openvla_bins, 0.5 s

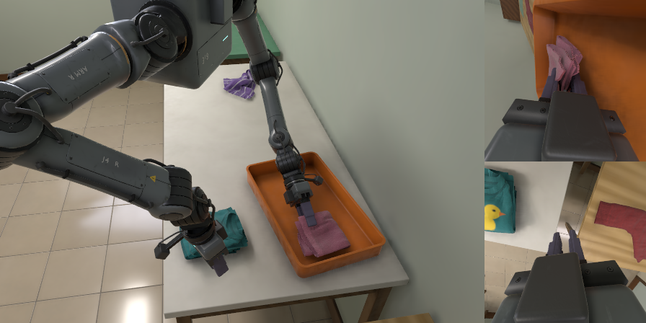R -55 238 882, 25 72 64, 57 43 -70, 18. L 207 191 1186, 27 90 -34, -16 39 91, 28. Base. Camera 933, 0 -78 -63

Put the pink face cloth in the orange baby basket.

128 128 128 128 128 128 48 119 106 145 135 128 131 75 128 128 128
